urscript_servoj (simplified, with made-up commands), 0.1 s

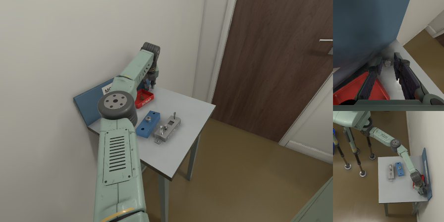R joints 9 100 88 37 101 78 -35, 944 -348 37, 43 -9 -90, -22 -98 0, 28. Torso joints 519. Base. Camera 230 -44 460, 67 -40 -63, -51 -86 0
servoj([0.1602, 1.7393, 1.5323, 0.6470, 1.7573, 1.3559, -0.6043])
rq_move(196)
set_torso([0.519])
set_base([0.000, 0.000, 0.0000])

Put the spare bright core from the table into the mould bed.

servoj([0.1611, 1.7378, 1.5327, 0.6433, 1.7579, 1.3532, -0.6021])
